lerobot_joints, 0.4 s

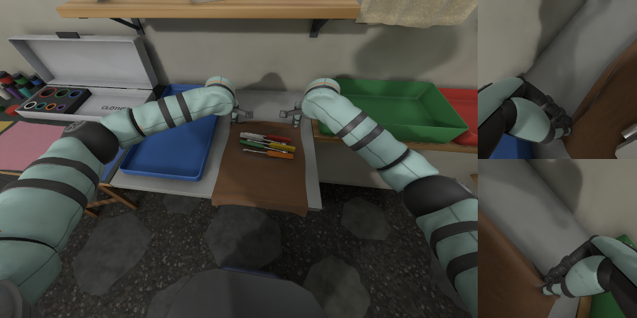R joints 70 32 -41 82 59 -95 78, 668 -104 14, 0 0 -100, 100 0 0, 0, tips 12 33 106, 18 41 105, 4 41 106. L joints 80 43 -61 86 67 -85 88, 659 111 13, 1 0 -100, -100 0 -1, 0, tips 12 -34 105, 18 -41 105, 5 -40 106. Torso joints 141. Base. Head 9 41. Camera 210 13 456, 54 11 -83, 14 -99 -4
{"right_j1.pos": 70.1, "right_j2.pos": 32.4, "right_j3.pos": -41.2, "right_j4.pos": 82.4, "right_j5.pos": 59.1, "right_j6.pos": -94.9, "right_j7.pos": 77.9, "right_grip.pos": 0, "right_thumb_x.pos": 12.1, "right_thumb_y.pos": 33.1, "right_thumb_z.pos": 105.9, "right_index_x.pos": 18.3, "right_index_y.pos": 41.2, "right_index_z.pos": 105.2, "right_middle_x.pos": 3.7, "right_middle_y.pos": 40.7, "right_middle_z.pos": 106.3, "left_j1.pos": 79.6, "left_j2.pos": 42.9, "left_j3.pos": -61.0, "left_j4.pos": 86.4, "left_j5.pos": 66.6, "left_j6.pos": -85.1, "left_j7.pos": 87.5, "left_grip.pos": 0, "left_thumb_x.pos": 12.0, "left_thumb_y.pos": -34.2, "left_thumb_z.pos": 104.5, "left_index_x.pos": 17.9, "left_index_y.pos": -41.4, "left_index_z.pos": 105.0, "left_middle_x.pos": 4.5, "left_middle_y.pos": -40.3, "left_middle_z.pos": 105.5, "t1.pos": 141.0, "forward.pos": 0.0, "left.pos": 0.0, "turn_left.pos": 0.0, "pan.pos": 8.5, "tilt.pos": 41.2}

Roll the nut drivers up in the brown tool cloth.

{"right_j1.pos": 72.0, "right_j2.pos": 31.4, "right_j3.pos": -41.1, "right_j4.pos": 78.0, "right_j5.pos": 58.8, "right_j6.pos": -92.7, "right_j7.pos": 75.2, "right_grip.pos": 1, "right_thumb_x.pos": 16.6, "right_thumb_y.pos": 68.4, "right_thumb_z.pos": 88.4, "right_index_x.pos": 14.8, "right_index_y.pos": 20.2, "right_index_z.pos": 94.0, "right_middle_x.pos": 4.7, "right_middle_y.pos": 28.5, "right_middle_z.pos": 99.3, "left_j1.pos": 80.8, "left_j2.pos": 41.3, "left_j3.pos": -60.6, "left_j4.pos": 81.6, "left_j5.pos": 66.9, "left_j6.pos": -83.1, "left_j7.pos": 83.9, "left_grip.pos": 0, "left_thumb_x.pos": 16.6, "left_thumb_y.pos": -62.8, "left_thumb_z.pos": 89.7, "left_index_x.pos": 15.6, "left_index_y.pos": -23.4, "left_index_z.pos": 95.1, "left_middle_x.pos": 4.0, "left_middle_y.pos": -30.2, "left_middle_z.pos": 99.5, "t1.pos": 140.7, "forward.pos": -0.1, "left.pos": 0.0, "turn_left.pos": 0.0, "pan.pos": 8.4, "tilt.pos": 41.2}
